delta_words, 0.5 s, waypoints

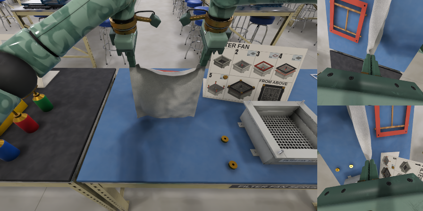R 157 244 448, 1 98 22, 0 -22 98, 2. L -92 247 446, 0 98 22, -1 22 -98, 1. Base. Head 0 46. Camera 551, 0 72 69, 100 0 0

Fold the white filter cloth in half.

R right 3 down 17 near 15 close 2 L left 2 down 17 near 15 close 1 B500500500
